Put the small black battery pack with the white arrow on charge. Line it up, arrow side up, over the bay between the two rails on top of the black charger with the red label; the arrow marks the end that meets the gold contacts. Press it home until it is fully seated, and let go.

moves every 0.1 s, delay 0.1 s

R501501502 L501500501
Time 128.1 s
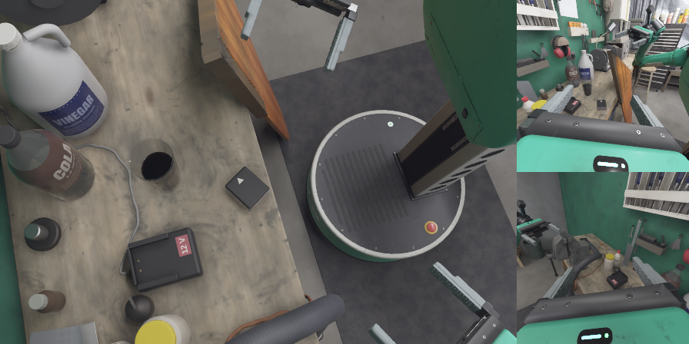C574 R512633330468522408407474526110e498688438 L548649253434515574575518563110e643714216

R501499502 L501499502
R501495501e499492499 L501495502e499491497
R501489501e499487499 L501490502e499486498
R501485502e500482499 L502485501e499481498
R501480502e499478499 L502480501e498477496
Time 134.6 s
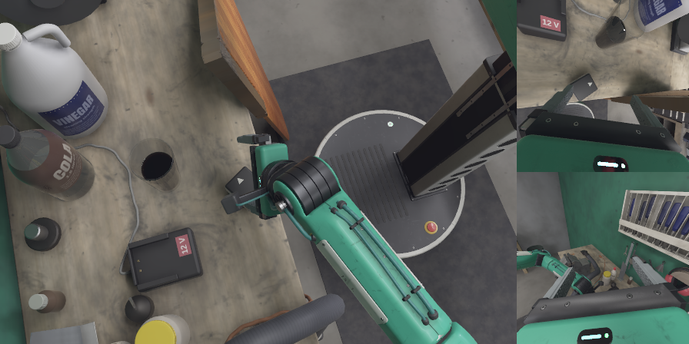C574 R512583330468522408407474526110e498638437 L495700308459585534498461592110e579651217

L498532504480540509500
L500527503483537508500
L501521502486531508500
L501513502491521506500
L501507500495512503500
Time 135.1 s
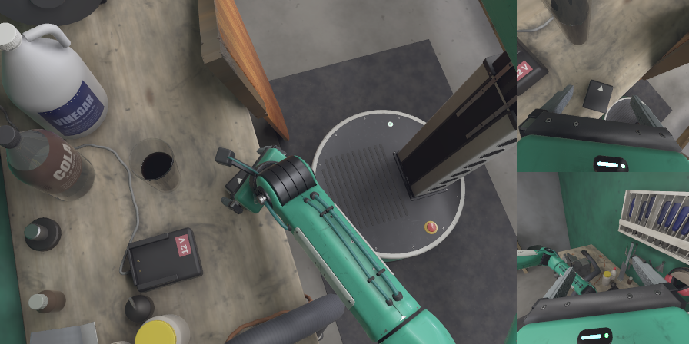C574 R512583330468522408407474526110e498638437 L494715310467589530561496579110e569646221

L501503500498506501500
L501502501499503500500
hold
hold
hold
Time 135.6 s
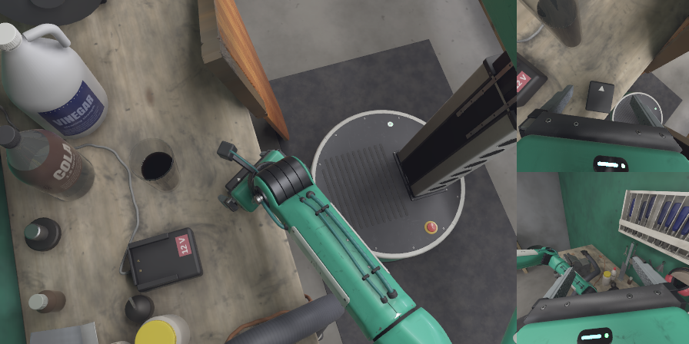C574 R512583330468522408407474526110e498638437 L494716310468590530568500573110e567645222

hold
hold
L502501500
hold
L502501501
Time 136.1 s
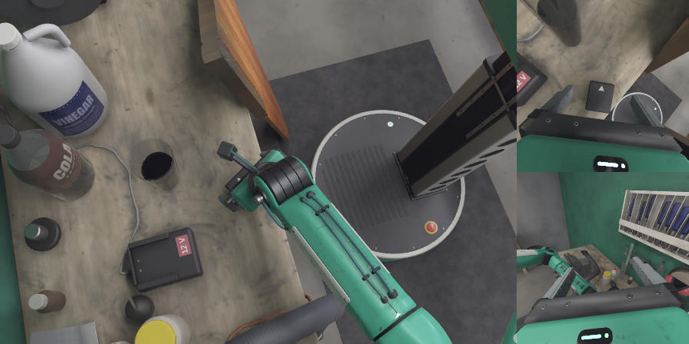C574 R512583330468522408407474526110e498638437 L494716310468590530568500573110e567645222

hold
hold
L503510497500500501480
L505521495
L505528496
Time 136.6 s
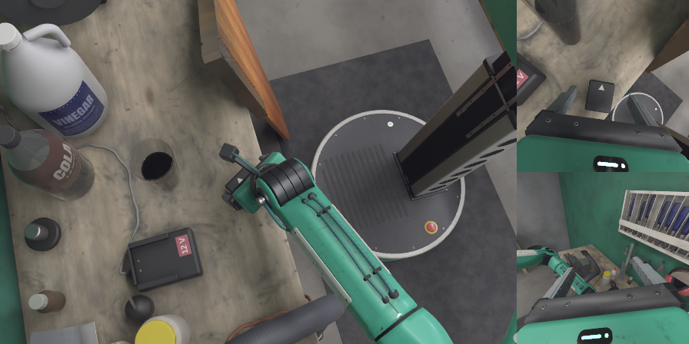C574 R512583330468522408407474526110e498638437 L495719309468590530568500573090e568646222

L503528498
L502521500
L501512501e496499503
L501506500e493493501
L501503500e493492500
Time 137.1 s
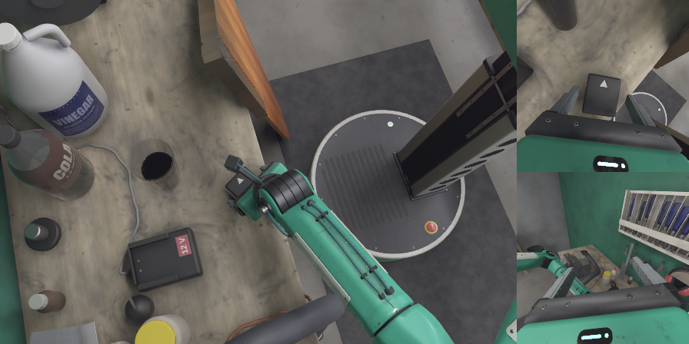C574 R512583330468522408407474526110e498638437 L496730308467590530568500573090e569650224

Le495495500
hold
hold
hold
L501500500500500500460
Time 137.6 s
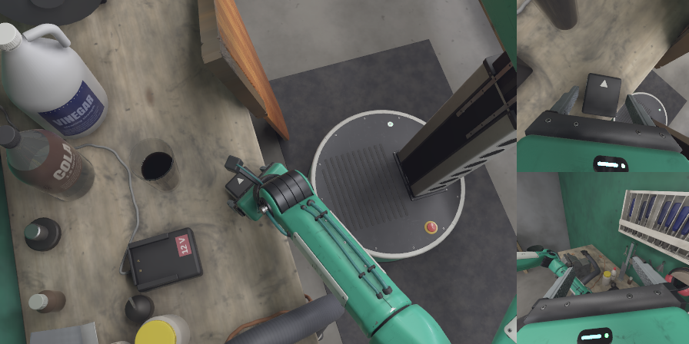C574 R512583330468522408407474526110e498638437 L496731308467590530568500573090e567649224

L501500500500500500460
L501501500500500500460
L501501500500501500460
L501501501500501500490
L501501501500500500490
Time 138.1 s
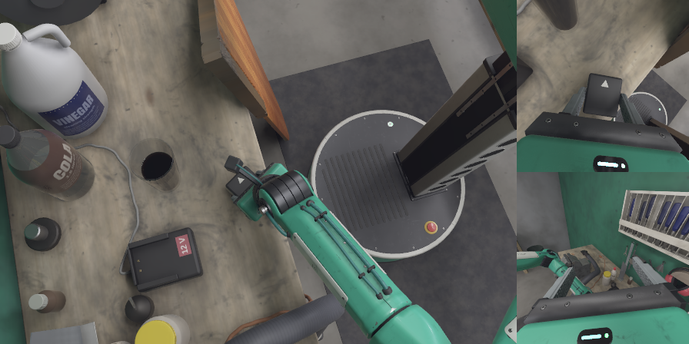C574 R512583330468522408407474526110e498638437 L496730308468590530569500573063e567648224

L500495500500499500490
L500485500500497500500
L498473498500493500500
L497466495500487500500
L493465493500483500500
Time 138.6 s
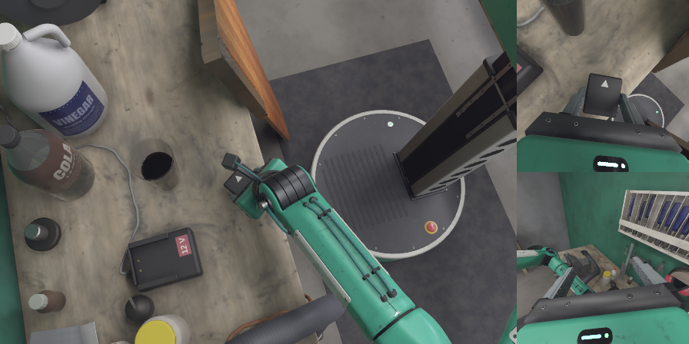C574 R512583330468522408407474526110e498638437 L495722307466590527562500578063e567646222

L489468489500482500500
L484473483500483500500
L480479479500483501500
L477485477499483501500
L475489475499483500500
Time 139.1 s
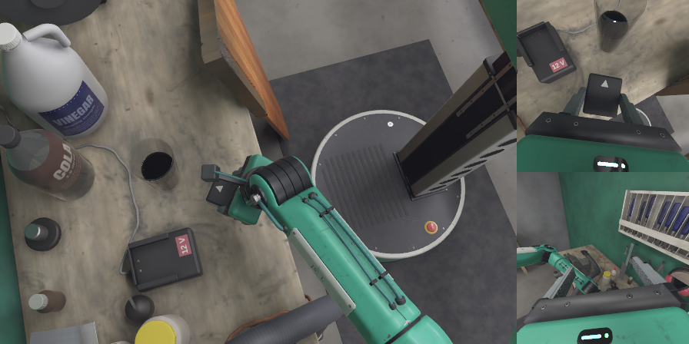C574 R512583330468522408407474526110e498638437 L486707298459590515533500594063e567642220

L475493474500482500500
L475497474500482501500
L476500474500483501500
L476501474500483500500
L476504473499483500500
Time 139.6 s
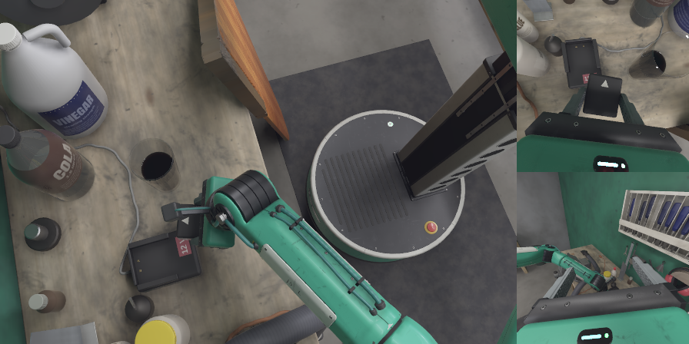C574 R512583330468522408407474526110e498638437 L472705284456590500501500600063e564641221

L476506474499483501500
L480507478500485501500
L487506485500489500500
L493504491499493500500
L497502496
